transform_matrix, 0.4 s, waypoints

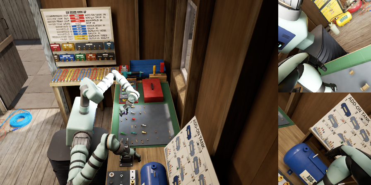R 387 -399 360, 0 0 -100, 100 0 0, 81, tips 13 -10 103, 18 89 104, 3 90 105. L 338 232 116, 0 2 -100, 90 44 1, 23, tips 13 -14 105, 13 -64 105, 5 -37 62. Base. Camera 420 -1111 1359, 3 80 -60, 100 -6 -2
right matrix: 0.001 1.000 0.000 0.387 1.000 -0.001 0.001 -0.399 0.001 0.000 -1.000 0.360; gripper: 0.081; thumb: 0.013 -0.010 0.103; index: 0.018 0.089 0.104; middle: 0.003 0.090 0.105
left matrix: -0.443 0.896 -0.002 0.338 0.896 0.443 0.019 0.232 0.018 0.006 -1.000 0.116; gripper: 0.023; thumb: 0.013 -0.014 0.105; index: 0.013 -0.064 0.105; middle: 0.005 -0.037 0.062
base: 0.000 0.000 0.000

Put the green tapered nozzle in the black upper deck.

right matrix: 0.000 1.000 -0.001 0.387 1.000 0.000 0.001 -0.398 0.001 -0.001 -1.000 0.360
left matrix: -0.817 0.576 0.000 0.329 0.576 0.817 0.004 0.126 0.002 0.004 -1.000 0.099; gripper: 0.022; thumb: 0.013 -0.015 0.105; index: 0.012 -0.064 0.105; middle: 0.005 -0.037 0.063
